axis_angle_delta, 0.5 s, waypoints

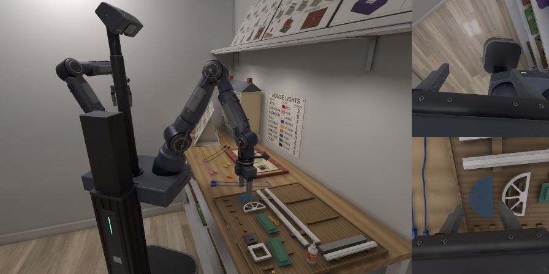R 38 -526 943, 0 0 -100, -82 -58 0, 62. L 322 311 1231, 0 0 -100, 0 -100 0, 110. Base. Camera -807 -672 1471, 89 34 -32, 34 -94 -3

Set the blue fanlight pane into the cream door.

right position: 0.1 -0.2 -3.4; rotation: -0.09 0.76 0.64 0.7
left position: 0.0 0.0 0.0
base: 0.0 0.0 0.0
